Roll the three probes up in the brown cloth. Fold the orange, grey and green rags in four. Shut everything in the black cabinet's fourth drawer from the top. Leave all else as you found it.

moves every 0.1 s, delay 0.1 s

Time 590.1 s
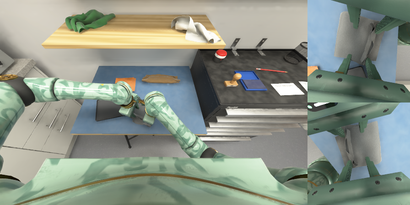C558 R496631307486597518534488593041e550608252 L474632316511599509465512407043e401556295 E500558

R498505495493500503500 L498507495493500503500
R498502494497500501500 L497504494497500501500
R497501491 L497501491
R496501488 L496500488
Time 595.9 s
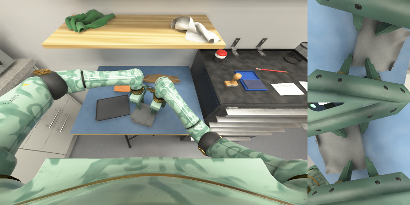C558 R501637321479598500535508593038e555603266 L480637330504599490466492406038e419558302 E500558

L500502500
L500502500
R501502500
hold
hold
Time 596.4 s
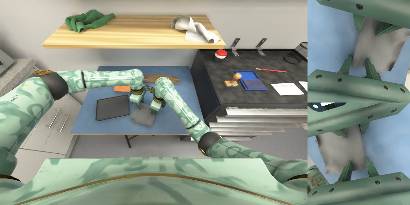C558 R501638321479598500535508593038e555603266 L480638330504599490466492406038e419559302 E500558

hold
hold
R500501499499500500495 L500501499500501500495
R500501498 L499501498
R499501497499499500495 L499501497499500501491
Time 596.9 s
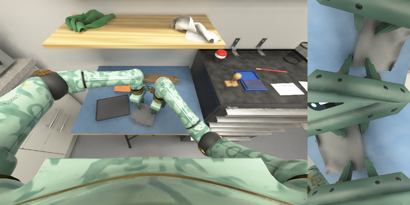C558 R501638321479598499535508593033e555603266 L480638330504599490465492407037e419559302 E500558

R499501496499499500500 L499501497
R499501497498500500495 L499501497499500500495
R499502497 L499501497
R498501497498500500495 L498502497499500500495
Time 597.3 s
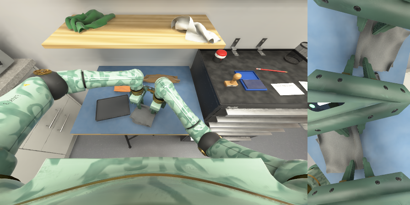C558 R501638320479598498534510593025e554603266 L480637329503599489465490407025e419558302 E500558

R498501496 L498502497
R499501496499500501496 L498502497499500501495
R499501496499500501500 L498501496498500501500
R499501497498500501496 L499502497499500501497
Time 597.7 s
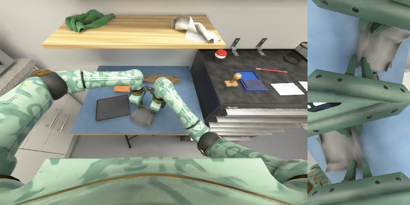C558 R500638319479598496534511593017e554603266 L479637328503599487465489407016e418558302 E500558

R499502497 L499502498
R499501497499500500493 L498502497500500500493
R498501496500500500493 L498502496499500500493
R498502497500500500495 L498502497499500500495
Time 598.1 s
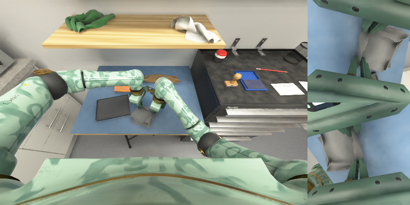C558 R500638319478597495534513593006e554603266 L479637327502599487465488407011e418558302 E500558

L499502498500500500495
R500502498 L499502498500500500495
hold
R500501498
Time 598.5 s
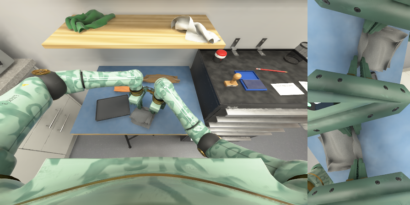C558 R500638318478597495534512593002e554603265 L479637327503599486466488407010e418558302 E500558

hold
hold
L499501498
R500502499
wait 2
R500502500500500500511 L499502499
R501502502
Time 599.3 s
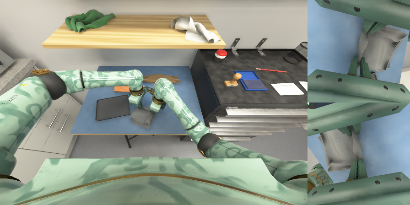C558 R500638318478597495534512593002e554603265 L479637326503599486466488407009e418558302 E500558

R502502504500499499516
R502502505
R502502504500500500507
R502501503
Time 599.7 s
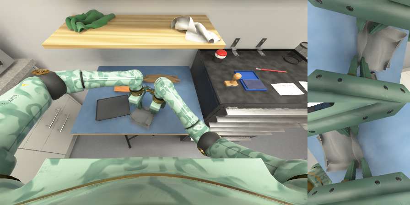C558 R500638319478598495534512593023e554603267 L479637327503599486466488407009e418558302 E500558

R502502504501500499507
R502502504
R502502504501500499507
R502501504
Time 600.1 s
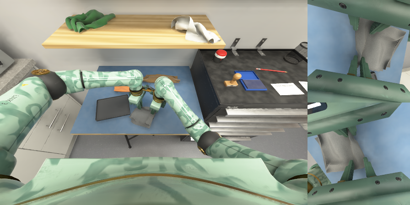C558 R501637320479598496534511593035e554602267 L479637327503599486466488407009e418558302 E500558

R502501504503500499503
R502501503505500499500
R501500501507500498500
R500499501511501496500
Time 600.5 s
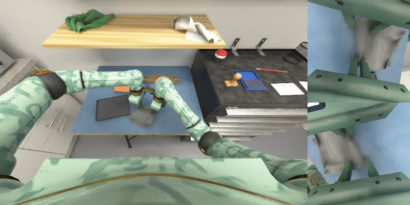C558 R501638322480598501534506594038e555602267 L479637326503599486466488407009e418558302 E500558

R500499501513501495506
R500500502512500496500
R501501502508500497508
R501502504504500498500
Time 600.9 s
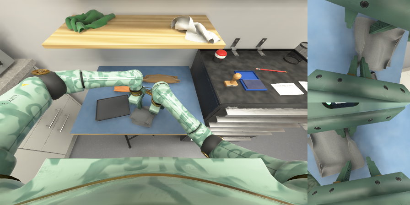C558 R501637323486598517534488593051e557604264 L479637327502599486466488407009e418558302 E500558

R501503503499500500500
R501504502494500502500
R501504502491500503500
R501503502490500504500
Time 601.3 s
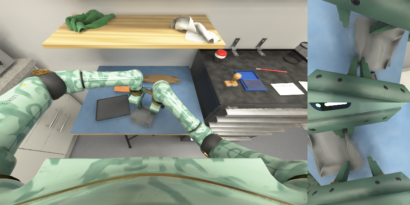C558 R502637323485598512534493594053e557604265 L479637327503599486466488407009e418558302 E500558

R500502502491500504500
R500501501493500503500
R500500500495500501500
hold
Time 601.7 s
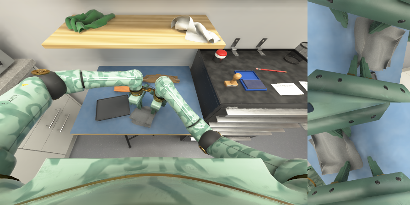C558 R502638323480598500534507594052e555602268 L479637326502599486466488407009e418558302 E500558

hold
R500501500500500500494
R499501499501500501500
R499501497502501501489
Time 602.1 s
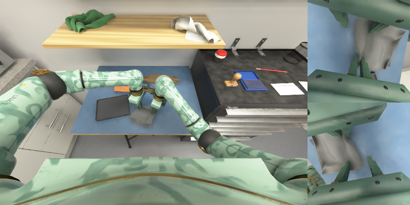C558 R502638323480598499534508594046e555602268 L479637326502599486466488407009e418558302 E500558

R498501496
R499501496500500500495
R498501496
R499501497499500500495
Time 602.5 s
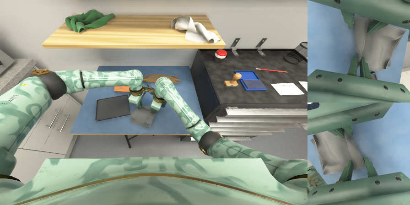C558 R501638322480598501535507594035e555603267 L479637326503599486466488407009e418558302 E500558

R498501496
R499502497500500500495
R499501496499500500500
R499502496499500501494
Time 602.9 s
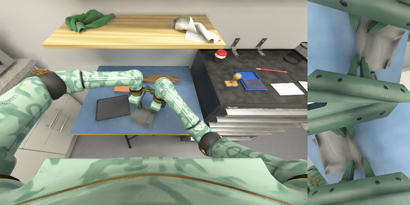C558 R501638321479598500535507594026e555603266 L479637326502599486466488407009e418558302 E500558

R498502497499500501500
R499502497499500500496
R499501497499500500500
R499501497499500500497
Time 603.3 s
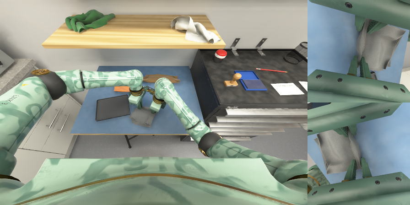C558 R500638320479598499535509593016e555603266 L479637327502599486466488407009e418558302 E500558

R499502497
R499502497499500500493
R499501497499500501493
R499502497
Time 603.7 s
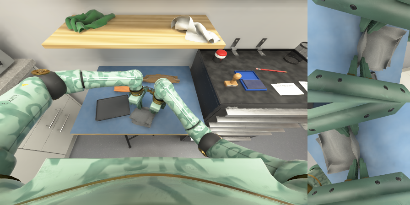C558 R500638319478598498535510593007e555603266 L479637327502599486466488407009e418558302 E500558

hold
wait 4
R500501498
hold
hold
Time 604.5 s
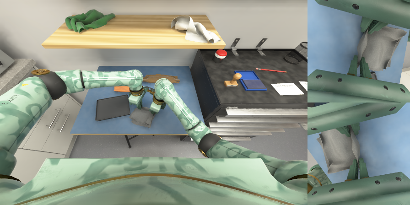C558 R500638318478597498535510593007e555603265 L479637326503599486466488407009e418558302 E500558

hold
R499498498502500499500 L499499498502501500500
R499494497504500498500 L498495497505501499500
R499489496506500497500 L498491495508500497500
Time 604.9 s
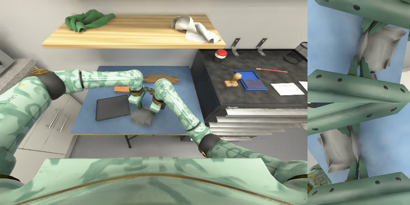C558 R500637318479598499535508593005e555604265 L479637326503599488465490407008e417558302 E500558

R499484495508500496500 L498486494510499496500
R499482495509498496500 L499483493510499496500
R500481495510497496500 L500482493510498497500
R501480495510497496500 L500480492510497497500
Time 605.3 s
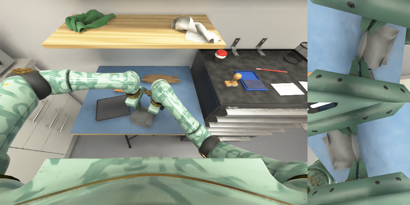C558 R499631316484598511533495594005e555604263 L478631324508600502466505406005e410555300 E500558

R501479494510496497500 L500479490510496497500
R501478495510495497500 L499478491510495497490
R501480496509495497500 L500479493510495497500
R501480499509495497500 L500480496509495498500
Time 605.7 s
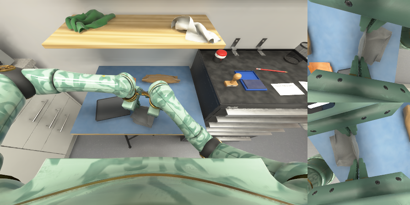C558 R500621314487596525527479594005e555605262 L478622320512598518473521406005e403552298 E500558

R501480501509494498500 L500481500509494498500
R502480503509493498500 L501481502509493499500
R504481505508492499500 L502481502509492499500
R505481507508492499500 L504481502508492499500
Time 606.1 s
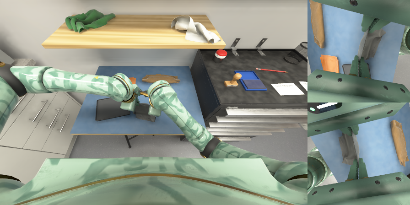C558 R500613315487592536517466593005e556605262 L478613320512594532482534408005e401548298 E500558

R505482509508492499500 L505481503508492499500
R506482511508492499500 L505482503508492499500
R507483512508492499500 L505483503508492499500
R506486511507494499500 L505486503507493499500
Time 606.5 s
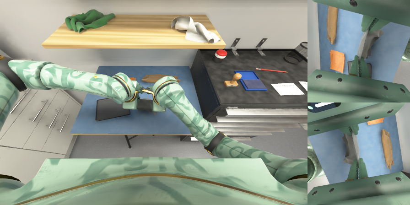C558 R503605319484588545506455589005e560603267 L480605321509589544494545411004e404545300 E500558

R504490508505496499495 L504490503505495500500
R502494505 L502495501
R501498502501499500500 L500498500
hold
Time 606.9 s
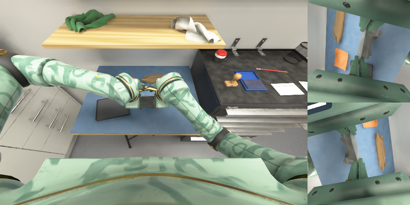C558 R504602322482585549500450587004e564600271 L482602322507587550499550413004e407543302 E500558

hold
hold
hold
hold
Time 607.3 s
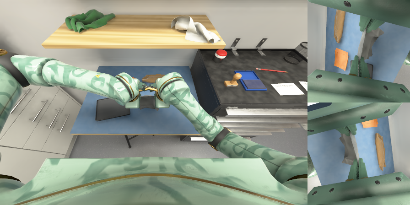C558 R504602322482585549500450587004e565600271 L482602322507587550499550413004e407543302 E500558

hold
L499500499
hold
hold
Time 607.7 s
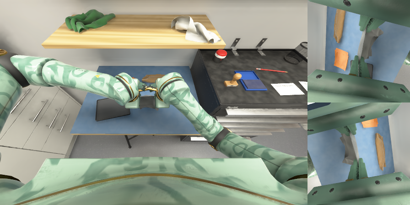C558 R504602322482585549500450587004e564600271 L481602322507587550499550413004e407543302 E500558

L500500500
hold
hold
R500499499
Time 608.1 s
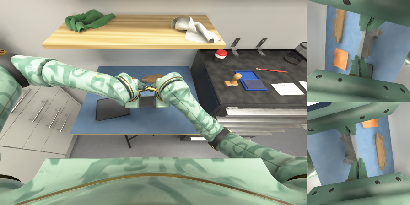C558 R504602322482585549500450587004e564600271 L481602322507587550499550413004e407543301 E500558

hold
hold
hold
hold
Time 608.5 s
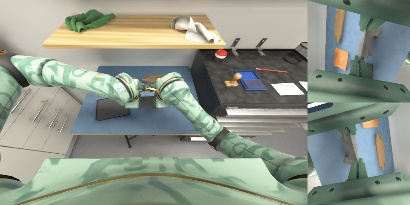C558 R504602322482585549500450587004e564600271 L481602322507587550499550413004e407543302 E500558

hold
B500501500
B500506500
B501514500
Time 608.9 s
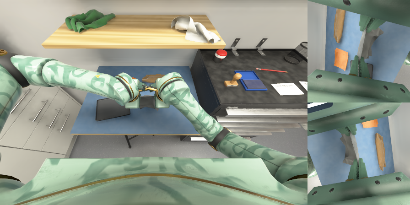C558 R504602322482585549500450587004e564600271 L481602322507587550499550413004e407543302 E500558

B502523500
B502531500
B503538500
B503544500
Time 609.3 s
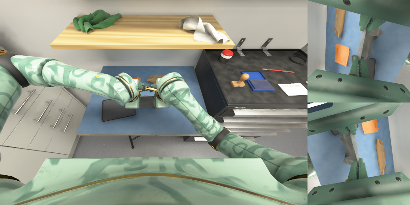C558 R504602322482585549500450587004e566600270 L481602322507587550499550413004e409543301 E500558

B503550500
B504554500
B504557500
B504559500
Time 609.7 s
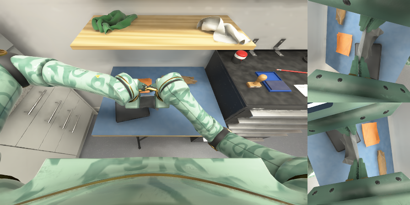C558 R504602322482585549500450587004e567600270 L481602322507587550499550413004e410543301 E500558

B504560500
B504560499
B504558499
B504554500
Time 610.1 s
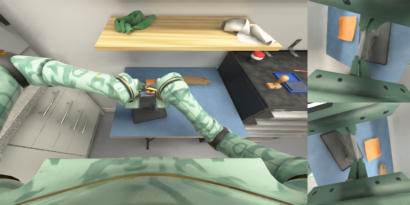C558 R504602322482585549500450587004e568600270 L482602322507587550499550413004e410543301 E500558

B504550500
B503544500
B503538500
B502530500
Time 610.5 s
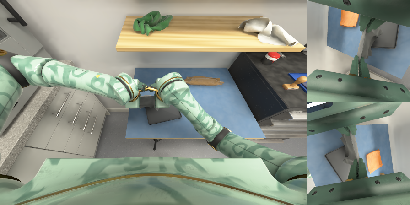C558 R504602322482585549500450587004e567600270 L482602322507587549499550413004e409543301 E500558

B501522500
B501514500
hold
hold
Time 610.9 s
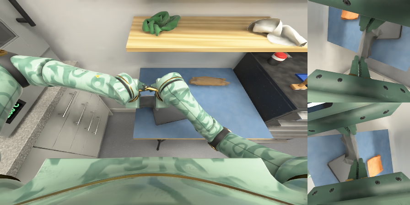C558 R504602322482585549500450587004e565600271 L482602322507587550499550413004e407543302 E500558

hold
hold
hold
hold
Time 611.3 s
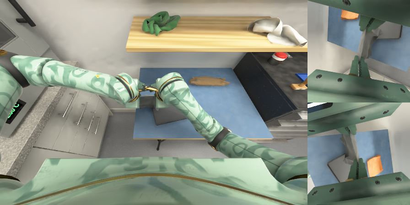C558 R504602322482585549500450587004e564600271 L481602322507587550499550413004e407543302 E500558

hold
hold
R500500506503500500500 L500500506503500500500
R501500514506500500500 L501500514506500500500
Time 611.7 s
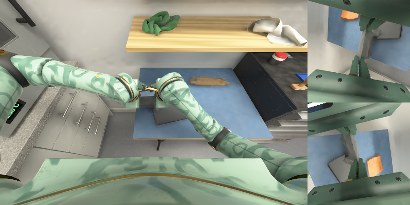C558 R504602322482585550500450586004e564600271 L481602323507586550499550413004e407543302 E500558

R502500523510500500500 L502500523510500500500
R502500528513499500500 L503499529513500500500
R502500531514499501500 L503499531514500499500
R502499532514500501500 L503499532514500499500
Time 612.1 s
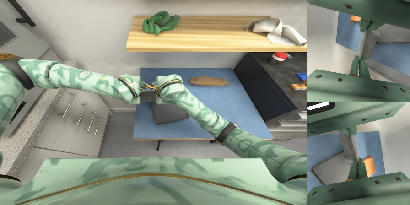C558 R505602333482577562500437578004e570597274 L482602333507578562499562422004e408545302 E500558

R501499533514500501500 L502500532514500499500
R501500533514499501500 L502500533515500500500
R501500533514499500500 L501500532515500500500e506507501
R500499533514499500500 L501499533514500499500e506505501
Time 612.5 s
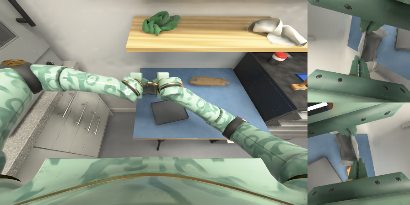C558 R506602347482563575500423564004e577593278 L483603347507564577499577436004e409550301 E500558

R500500533512500501500 L501499533511500499500e506503502
R500501534509500501500 L501501534508500500500e507502502
R500501535507499500500 L500501534507500500500e508501503
R499501534506499500500 L500501534507500500500e509500503
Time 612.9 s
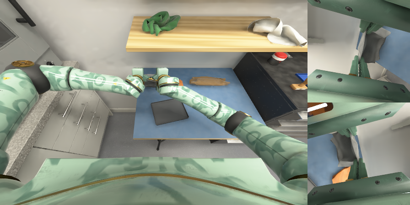C558 R506603362482551584500415552004e579590282 L483603362506552585500585448004e412551302 E500558

R499502534506500500500 L500502534507501499500e510501503
R499501534507500501500 L500502534506501499500
R499502533506499501500 L501502533505500500500
R500503533505499500500 L501503533505500500500
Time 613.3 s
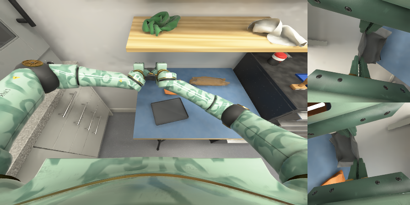C558 R506604376482543588500410544004e576585287 L483604377507544589500590456004e417552304 E500558

R500503534504500500500 L501503534505500500500
R499503533504500500500 L500503533504501500500
R500502526503500500500 L500502526503501500500e515500504
R500501518502500500500 L500501518502500500500e512499503
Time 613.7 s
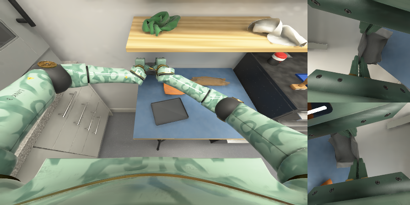C558 R506606391482538590500408539004e570581292 L483606391507539592500592461004e424554305 E500558

R499500509 L501499509
R500499503501500500500
hold
hold
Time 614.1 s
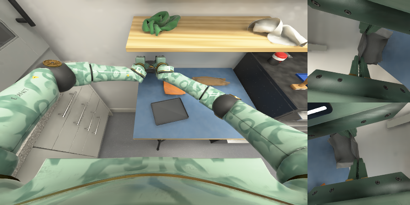C558 R506606394482537591500407538004e567579294 L483606394507538592500593462004e427553306 E500558

L500500500
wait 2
R500499499
R500500498 L500501499
R500504497 L500504497
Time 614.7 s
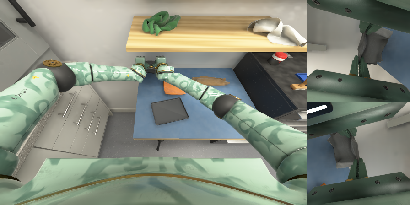C558 R506606394482537591500407538004e567579294 L483606394507538592500593462004e427553306 E500558

R499508494 L500508494501500500500
R499511491 L500511491
R499512489 L500514489
R500513489500499501500 L500514489
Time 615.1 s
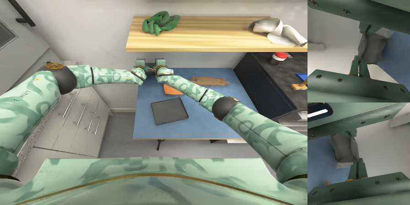C558 R506609392482537591500407538004e567581292 L483609392507537593500593463004e427556305 E500558

R500513488499499501500 L499513488499500499500
R500514486497500500500 L500513486497500500500
R499512486496500500500e505503496 L500512486496500500500
R500512485496500500500 L500512485496500500500
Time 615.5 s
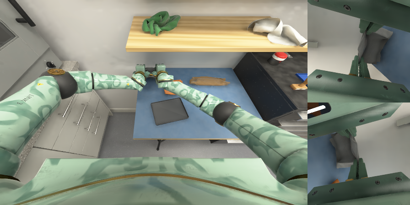C558 R505615387481539590500408540004e569585289 L483615387507539592500592461004e425559303 E500558

R500512485495500500500 L500512485495500500500e496500499
R500513484494500500500 L500512484494500500500e497499500
R500512484494500500500 L500511484493500500500
R500512484493500500500 L500512484493500500500
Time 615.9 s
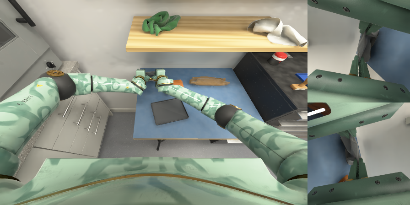C558 R505620381481545587501411546004e571587287 L483621381507546589500589454004e424560303 E500558

R500511484492500499500 L500511484493500500500
R500510483492500499500 L500511483493500500500
R500510482492500500500 L500510482492500500500
R500510482492500500500 L500510482491500500500
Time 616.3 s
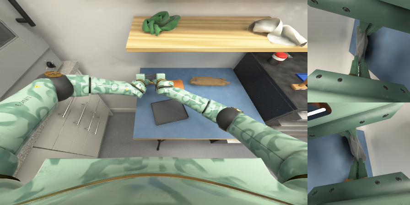C558 R505625374481554582500417555004e573588285 L483626374507555583500584445004e422561302 E500558

R500509482491500500500 L500509482491500500500
R500509481490500500500 L500508481490500500500e497494501
R500508480489500500500 L500508480489500500500e497492502
R500507480489500500500 L500507480489500500500
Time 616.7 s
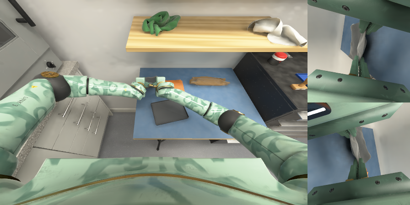C558 R505630366481564574500425566004e574590283 L483630366507565576500576435004e420560302 E500558

R500506482489500500500 L500507481489500500500
R500506484489500500500 L500506484489500500500
R500506486490500500500 L500505486490500500500
R500504489492500500500 L500504489492500500500
